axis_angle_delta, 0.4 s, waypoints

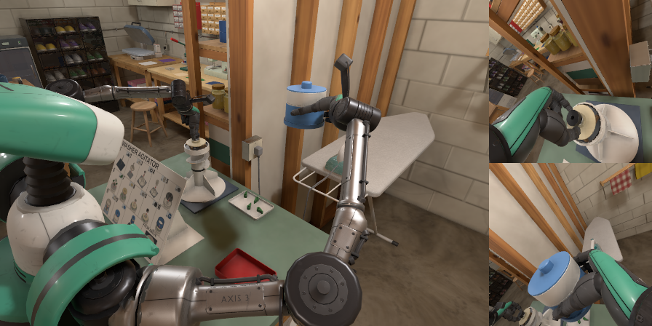R 625 -152 484, 7 93 -37, 100 -9 -2, 91, tips 15 -11 123, 21 96 126, 4 95 126, -13 93 122, -28 94 107. L 587 327 271, -1 0 -100, -76 -65 0, 20, tips 14 -22 124, 14 -71 125, 7 -44 65, -9 -41 58, -22 -41 53. Base. Camera -12 -542 738, 61 61 -50, 71 -71 0

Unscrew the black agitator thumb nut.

right position: 0.0 -0.1 -0.1; rotation: -0.63 -0.74 -0.25 0.6; gripper: 7.7; thumb: 0.1 3.5 0.4; index: -0.1 -2.0 0.1; middle: 0.1 -1.3 -0.1; ring: 0.0 -0.4 0.0; little: 0.0 0.1 0.0
left position: 0.1 0.0 0.0; rotation: 0.00 0.00 -1.00 47.3; gripper: 2.4; thumb: 0.0 0.2 0.0; index: 0.0 -0.2 0.0; middle: 0.0 0.0 0.6; ring: 0.0 0.2 0.4; little: 0.0 0.1 0.3
base: 0.0 0.0 0.1
